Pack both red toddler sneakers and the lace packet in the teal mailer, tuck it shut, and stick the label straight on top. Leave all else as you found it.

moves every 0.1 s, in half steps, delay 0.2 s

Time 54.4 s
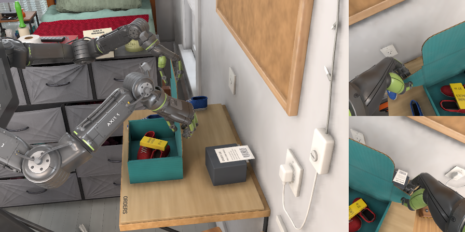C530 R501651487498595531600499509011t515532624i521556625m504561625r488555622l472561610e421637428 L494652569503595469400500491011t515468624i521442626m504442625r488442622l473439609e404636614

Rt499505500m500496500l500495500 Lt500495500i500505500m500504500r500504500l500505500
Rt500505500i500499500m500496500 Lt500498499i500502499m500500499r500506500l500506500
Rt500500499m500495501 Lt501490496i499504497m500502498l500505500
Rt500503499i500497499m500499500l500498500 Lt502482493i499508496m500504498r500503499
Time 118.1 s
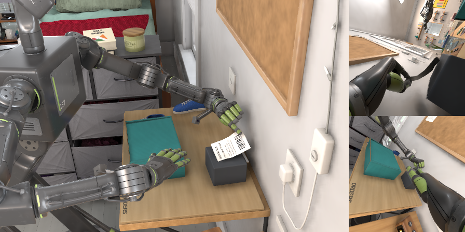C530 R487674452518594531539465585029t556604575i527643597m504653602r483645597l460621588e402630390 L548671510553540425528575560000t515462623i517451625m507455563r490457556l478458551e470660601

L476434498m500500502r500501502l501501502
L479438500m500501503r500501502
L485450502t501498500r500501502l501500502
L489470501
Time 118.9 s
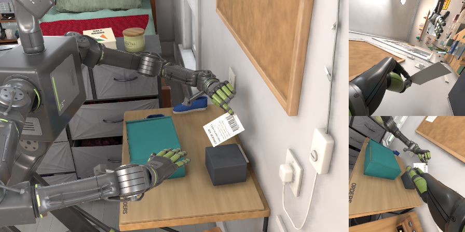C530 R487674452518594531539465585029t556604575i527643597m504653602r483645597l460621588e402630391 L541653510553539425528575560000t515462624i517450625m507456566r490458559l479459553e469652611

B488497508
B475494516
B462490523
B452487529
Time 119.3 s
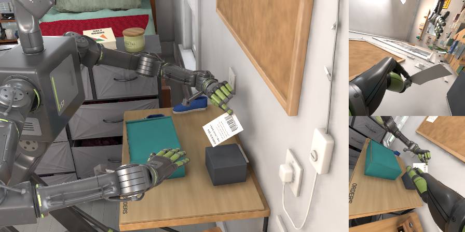C530 R487674453517594531538465586029t556604575i527643597m504653602r483645597l460621588e401630390 L540654512554540426527575560000t515462624i517450625m507456566r490458559l479459554e467652612

Lt502497499m500500501r500500501l500501500 B444484534
B441483537
B440483537
B444484535
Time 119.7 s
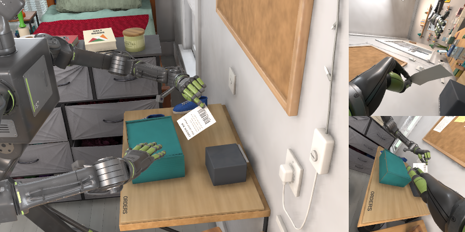C530 R469673460514594532529465589029t556604575i527643597m504653602r483645597l460621588e391630390 L516653523561539431522575562000t515462624i517450625m507456566r490458559l479459554e439652617

B449485532
B458488527
B468491520
B481495512
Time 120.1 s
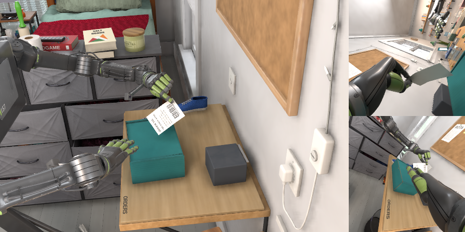C530 R451673465511594534520465591029t556604575i527643597m504653602r483645597l460621588e381631388 L491653533568539438516575564000t515462623i517450625m507456567r490458560l478460554e404652617

hold
hold
hold
hold
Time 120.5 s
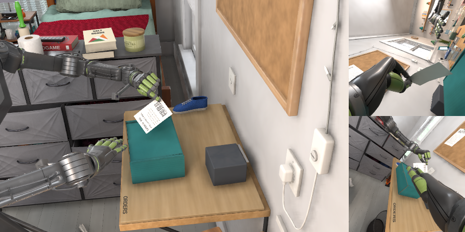C530 R445673466510593534517465592029t556604575i527643597m504653602r483645597l460621588e377631387 L483653535570539440514575565000t515462623i517450625m507456567r490458560l478460554e390652617

hold
hold
hold
hold
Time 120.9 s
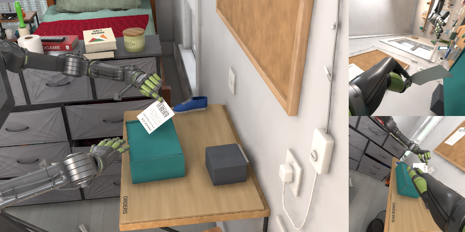C530 R446674467510594534517465592029t556604575i527643597m504653602r483645597l460621588e377630387 L485653536569539440514575564000t515462623i517450625m507456567r490458560l478460554e390652617

hold
hold
R507502505 L493498499499492498500
R518506508500498500500 L489500497499482498500
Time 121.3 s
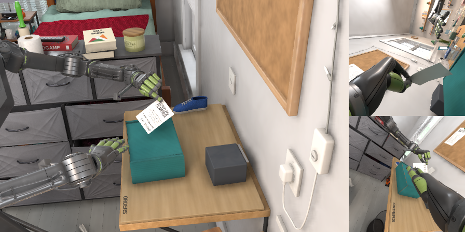C530 R446674466510594534517465592029t556604575i527643597m504653602r483645597l460621588e377631387 L484654536569539440513575564000t515462623i517450625m507456567r490458560l478460554e390652617

R532514512500496500500 L487502493499472498500
R546518516500496500500 L487502493498468497500
R552522519499494498500 L486504492498466497500
R555522520499494498500 L487502489498464497500
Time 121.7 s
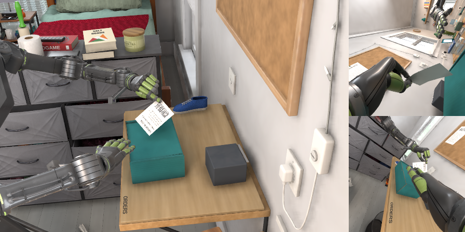C530 R451676468509594534516465592029t556604575i527643597m504653602r483645597l460621588e381633389 L483654535578538451504576565000t515462623i517450625m507456567r490458560l478460554e387656618

R555522520499496498500 L485502490497464495500
R555522520500496500500 L485502490499464494500
R552522519500494500500e551514549 L486502492500464496500t501496499
R549520518 L488502491498464497500t501497499
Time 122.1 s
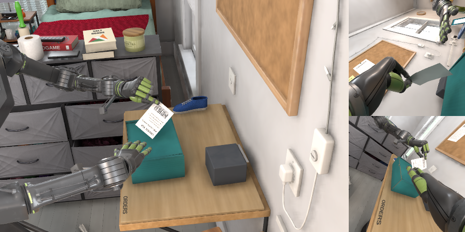C530 R464682472508594534512465593029t556604575i527643597m504653602r483645597l460621588e392638398 L481655533590535472490577563000t515462623i517450625m507456567r490458560l478460554e381666614

R543518515499496498500 L488504491498464497500
R534514511 L488502491498464497500
R524508510499498498500 L488502491497464495500
R516504507 L490504490498464497500e480542415
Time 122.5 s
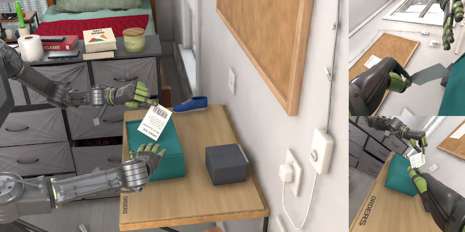C530 R474686476506594535508465593029t556604575i527643597m504653602r483645597l460621588e402641408 L479656532595532497475578558000t515462623i517450625m507456567r490458560l478460554e376679602

R506502503 L491504492498464497500e490528425
L491502492498464497500e498518435
R498498501500500500500 L491502492498466497500e504508447
L492500493498470497500e512500461
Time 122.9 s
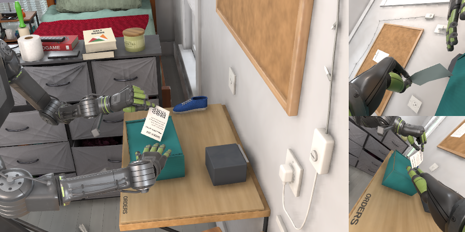C530 R477688477506594535508465593029t556604575i527643597m504653602r483645597l460621588e405642413 L477656531593530518464579550000t515462623i517450625m507456567r490458560l478460554e372688585

L493500495500478496500e513496474
L494500497501484497500e511496482
hold
L497498502500496500500
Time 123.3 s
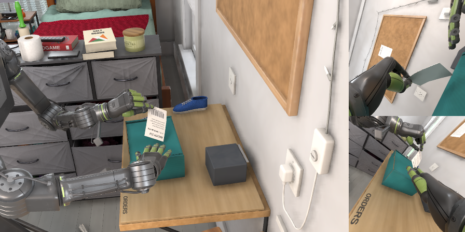C530 R477688477506594535508465593029t556604575i527643597m504653602r483645597l460621588e406642413 L475657530588528539457581540000t515462623i517450625m507456567r490458560l478460554e373689576

hold
L498498501
L498500501
L492508502504500495500
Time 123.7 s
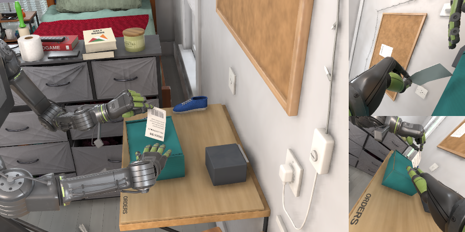C530 R477688477506594535508465593029t556604575i527643597m504653602r483645597l460621588e406642413 L475657530586528542455581539000t515462623i517450625m507456567r490458560l478460554e374689574

L484518500510500490500
L478526498513502486500
L475532500516502484500
L476532502516500484500
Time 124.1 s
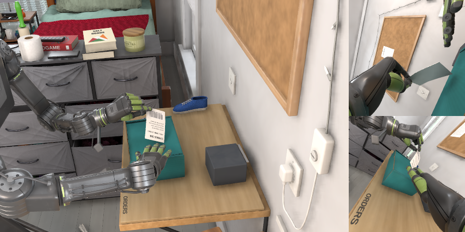C530 R477688477506594535508465593029t556604575i527643597m504653602r483645597l460621588e405642413 L473660529588521543459581543000t515462623i517450625m507456567r490458560l478460554e373689576

L481530504513500486500
L485528506509500488500
L486528508508500491500
L489526509508500493500
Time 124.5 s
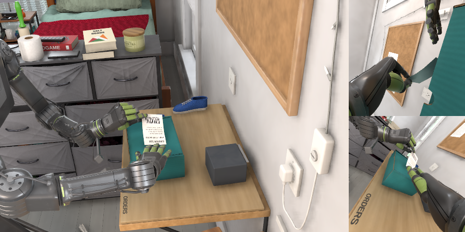C530 R477688477506594535508465593029t556604575i527643597m504653602r483645597l460621588e405642413 L469666529590507544469580551000t515462623i517450625m507456567r490458560l478460554e369690580

L492526509506500494500
L492524509506500494500
L492518507504500495500
L494508506502500496500
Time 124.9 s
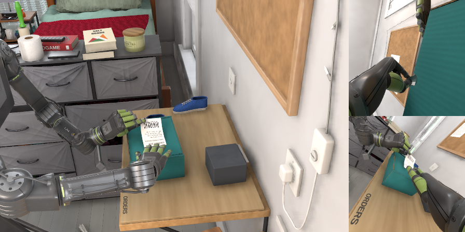C530 R477688477506594535508465593029t556604575i527643597m504653602r483645597l460621588e406642413 L467672531590500544473579556000t515462623i517450625m507456567r490458560l478460554e368690584

hold
L498498501
hold
R497498506
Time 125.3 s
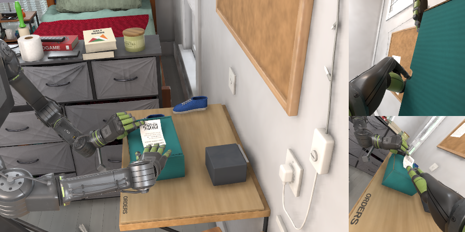C530 R477688477506594535508465593029t556604575i527643597m504653602r483645597l460621588e406642413 L466674532590497544475578557000t515462623i517450625m507456567r490458560l478460554e367690585

R494504526 L498498504
R489510550 L498498505500504500500
R484516569 L498498505500506500500
R483518576e512508521 L498498505500506500500
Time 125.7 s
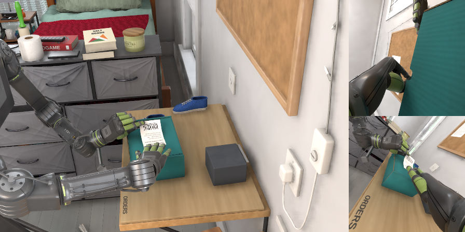C530 R477689480506594535508465593029t556604575i527643597m504653602r483645597l460621588e406643413 L466674532590497543475578557000t515462623i517450625m507456567r490458560l478460554e367690585

R485514563 L499498503500504500500
R489508545 L499498503500504500500
R492504523
hold
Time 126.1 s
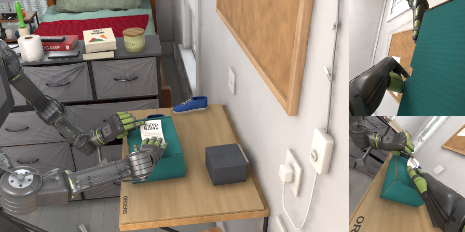C530 R474692494506594535508465593029t556604575i527643597m504653602r483645597l460621588e408645417 L467674532592497540477578558000t515462623i517450625m507456567r490458560l478460554e367690588

hold
R498496501
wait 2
R498504501
R498512501
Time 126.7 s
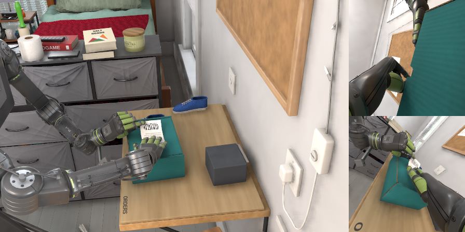C530 R473693496506594535508465593029t556604575i527643597m504653602r483645597l460621588e408645418 L467674532592497539477578559000t515462623i517450625m507456567r490458560l478460554e367689588

R497518502
R498518504
R498518501
R498514501
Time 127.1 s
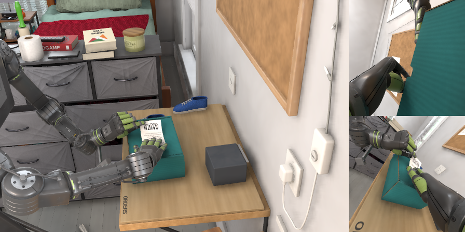C530 R473695496506594535508465593029t556604575i527643597m504653602r483645597l460621588e408647419 L467674532592497539477578559000t515462623i517450625m507456567r490458560l478460554e367689588

R498510501i500499501m500499501
hold
Rr500499502
Ri499499502m500497503l500502497
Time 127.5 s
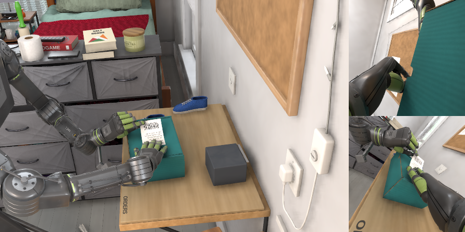C530 R473698496507593536507464593030t556604575i527644596m504655600r483646596l460621588e408649420 L467674532592497539477578559000t515462623i517450625m507456567r490458560l478460554e367689588

Rl500502496 Lt500498500i500502500
Rm500497504r500498502 L498496501t500499500i500501500
Rm500497504r500497503l499503496 Lt500501500i500499500
Ri500498502m500496505r499498502l499503495 L498496501t500503500i499496500
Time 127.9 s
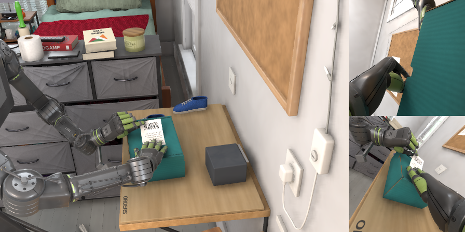C530 R473698496507593536507463593030t556604575i527644596m505655600r483646596l461621588e408649420 L467674532592497539477578559000t515462623i517450625m507456567r490458560l478460554e367689588

Rl499502497 L499494503t500505500i499495500
Ri500498503 Lt500514500i498485500m500500503r500500502l500500502
L498496504t500515500m500500502r500502503l500501504
Rm500495505r500498502l500502498 L495496512t499514500i499490500m500500502r500502504
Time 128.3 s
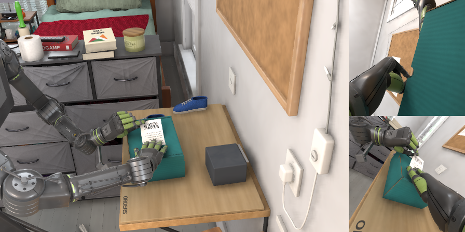C530 R473698496507593536507463593030t556604575i527644596m505655600r482646597l460622586e408649420 L467674532592497539477578559000t516465624i516447625m507456567r490458560l478460554e368689588

L492494523t498510500m500500502l501501503
Ri499498502m499495505 L490492531t495507500r500500502
Rl500502498 L488490539499500498500t492505500i500499500m500500502r500500502l500500502
Ri499499501m499495506r499498503 L483480547t491503500m500500502
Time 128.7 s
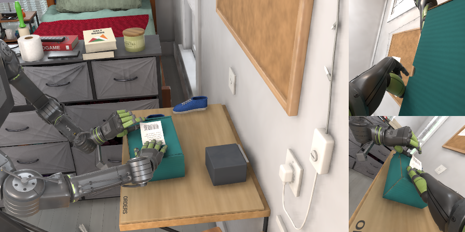C530 R473698496507593537507463593030t556604575i527644597m505654601r482645597l460623586e408649420 L466673533592498539477578559019t521479624i515434625m507456570r490460564l478461558e367689590

L478472551t490502500m500500502
Ri499498501m499494506 L479474544t492500500m499500502
Rr500497503 L484478532t497498501
Ri500498502r500496503 L491486517t499497501m500500502
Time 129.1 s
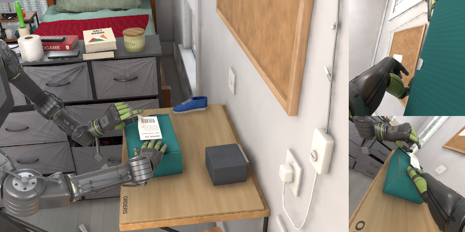C530 R473698497507593536507463593030t556604575i527644596m505654601r482645597l460624585e408649420 L463670542592497539478578558023t513482624i515433625m507456572r490460566l478461560e363688598

Ri500497503m499494507r500497502 Lt501497501m500500501
Rm499495506r500498501 Lt502497500
Rm499494507 Lt503497500
Ri500497503m499495506r500499501 Lt503498500
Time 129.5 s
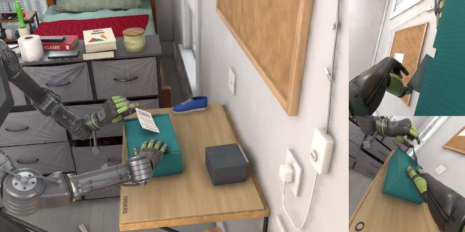C530 R473698497507593537507463593029t556604575i526643597m504653602r482644598l460624585e408649420 L461667547592497539478578558020t510480625i515432625m506457574r490460566l478461560e361687602

Rr500500501 Lt503498500
Ri500498503
Rm499496505r500499502 L500500500t502499500
Rm499496504
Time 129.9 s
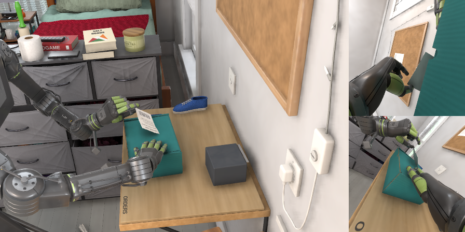C530 R473698497507593537507463593029t556604575i526642597m505654602r482644597l460624585e408649420 L461667547592497539478578558018t514477625i515432625m506457574r490460566l478461560e361687602

Ri500499502
Rm498495505
Ri500499501 Lt500500499
R497502499 Lt500499500i500504500
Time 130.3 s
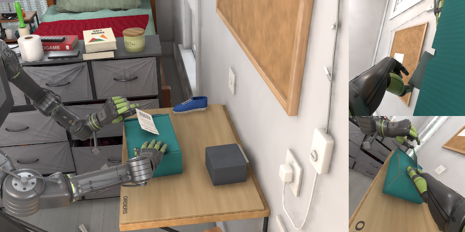C530 R473698497507593537507463592029t556604575i527643598m505653603r482644598l460624585e408649420 L461667546592497539478578558017t515476625i515432625m506457574r490460566l478461560e361687601

R496488498i501501499m498496503 L499498498
R498478492i501500500m499496503r500500499 Lt499500500i500504500
R498472480i500500499m499498501r500501499 Li500505500
R499474473i500500499m500500498r500501498 L496498498
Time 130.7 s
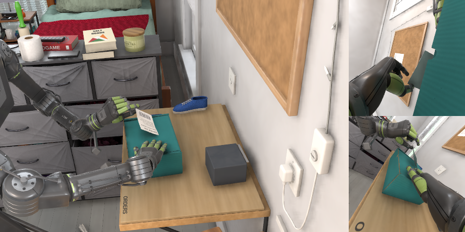C530 R473696497507593537507463593028t556604575i527643598m504651605r482644599l460624585e408648419 L462667546592497539478578558015t516476625i515435625m506457574r490460566l478461560e361687601

R498478471498498501500m501504495r500501499 L496498498i500505500
R497486479m501506494 Li500505500
L500498500i500505500
Rm500504495 L500498500i500505500
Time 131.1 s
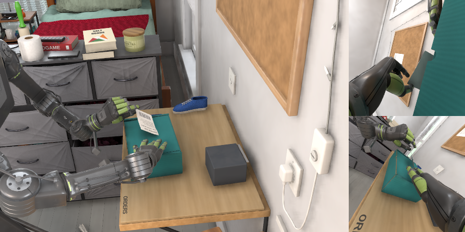C530 R473692491506594535507465593025t556604575i527643597m503646610r482644598l460624585e407645416 L461667546592497539478578558013t515476624i516440625m506457574r490460566l478461560e361687601

R498498501m500503496 L499498498i501505500
Rm500504495 Lt500497500i500503499
Rm500504495 Lt501493499i501505498m500500499r500499499l501500499
L497498499t501492499i501505498m500500497r500500498l501500497
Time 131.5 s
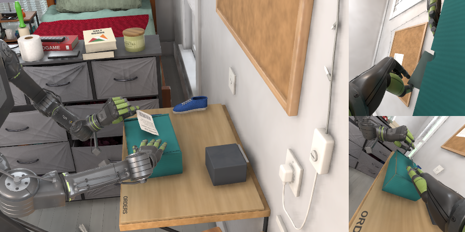C530 R473691490506594535507465593027t556604575i527643597m504650606r482645597l460624585e407645416 L462667545592497539478578558010t515476624i516446626m506457574r490460566l478461560e361687601

Lt501493499i501505499r500500497
Lt500495499m500500497r500500497l500500497
Rm500503496 Lt500496499i501503499m500500497r500500497
Lt500499500i500501500m500500497l500499498
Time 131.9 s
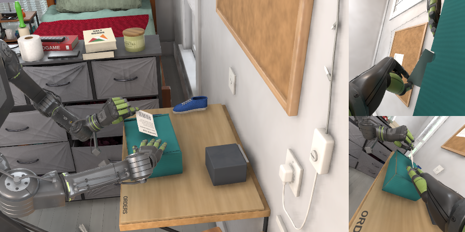C530 R473691490506594535507465593028t556604575i527643597m504652605r482645597l460624585e407645416 L462667545592497539478578558000t516469623i517451624m506456572r490460564l479461558e361687600

L501488493500496500500t500499500i500501500m500500497r500499498
L504470482500490500500t500498500i500502499l500499499e518506471
L508458466500488500500t500496500i501504499l500499499e525510451
L512460452500488500500t500495499i501504498m500499499r499499499e528512436
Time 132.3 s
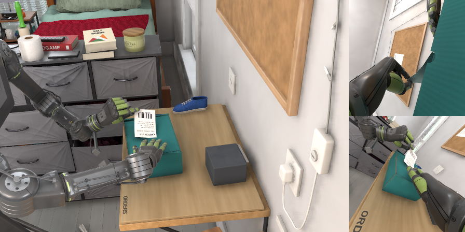C530 R473691490506594535507465593028t556604575i527643597m504652605r482645597l460624585e407645416 L462667545592497539478578558000t516467623i518453624m506456568r491460561l479460555e362688599

L514472444500492500500l500500499
L513490442500496500500i500505498m500500499r500499498
L508508461t500496499m500500499
L499526498r500499499l500499499
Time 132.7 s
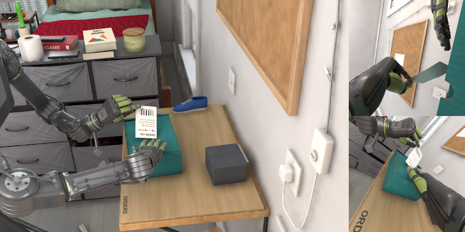C530 R473691490506594535507465593028t556604575i527643597m504652605r482645597l460624585e407645416 L464660537588497547473578556000t516465623i518453624m506456566r490459559l478459554e367690587

L495538524t501495499i501506498m500500499
L493540529r500500499
L494536522t501494499m500500499r500500499l501500499
L495532516t500492498i501507497
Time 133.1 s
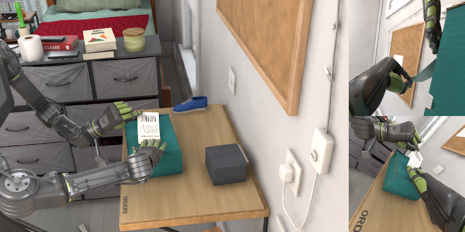C530 R473691490506594535507465593028t556604575i527643597m504652605r482645597l460624585e407645416 L465664532588497548472578556000t515465624i517453624m506456565r490458558l478459553e368690584

L496530514t501492498m500499499
L496526514t501492498r500499499
L497516511i501508497m500500499l500500499
L497506506t501492498
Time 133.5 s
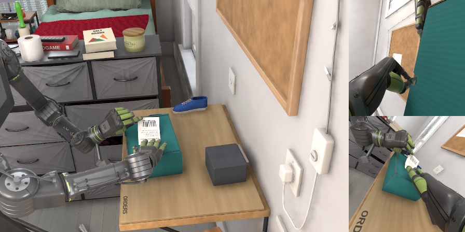C530 R473691490506594535507465593028t556604575i527643597m504652605r482645597l460624585e407645416 L465671536588497548472578556000t515465624i517454624m506456564r490458557l479459552e366690587

hold
Li502509496m500500499
Lt501491497
R498498504 L498496501500498500500
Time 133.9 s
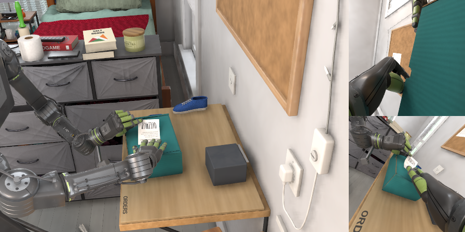C530 R473691490506594535507465593028t556604575i527643597m504652605r482645597l460624585e407645416 L465674537588497548472578556000t515465624i517454624m506455563r490457556l478459551e365690588

R498500508 L497498499500494500500
R497500511 L499498498500492500500t501491497
R495500512 L500498500500492500500i500510496
R495500512 L499498503500490500500
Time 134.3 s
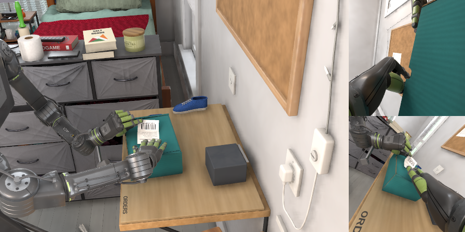C530 R473691491506594535507465593028t556604575i527643597m504652605r482645597l460624585e407645416 L464674537587497549471578555000t516464624i519454624m506455563r490457556l478459551e365691587

R495500512e504496502 L498498501500490500500t502490497
R495500512 L497498499500492500500
R497498511 L498498501500492500500
R498498508 L498498501500494500500
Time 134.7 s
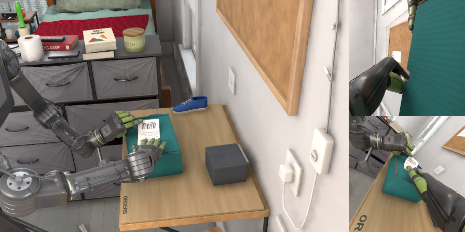C530 R473692492506594535507465593028t556604575i527643597m504652605r482645597l460624585e407645416 L465674537584497554468578554000t515465624i517454624m506455563r490457556l478459551e366691583

hold
hold
hold
hold
